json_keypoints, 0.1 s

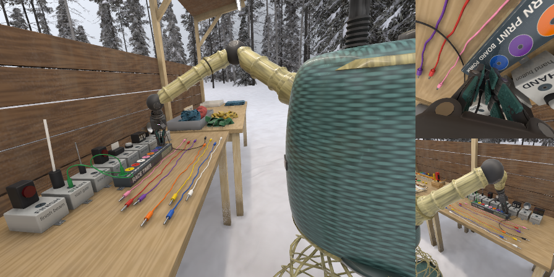R 833 -421 81, 17 -31 -93, 87 49 0, 13. Base. Camera 251 591 368, 28 -92 -26, -96 -26 -9
{"arm": {"points": [811.9, -383.5, 193.5, 818.3, -428.8, 81.3, 847.1, -412.8, 81.3]}, "base": [0.0, 0.0, 0.000]}

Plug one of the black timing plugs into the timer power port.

{"arm": {"points": [820.3, -398.2, 184.1, 824.1, -426.0, 67.0, 841.5, -416.3, 66.9]}}
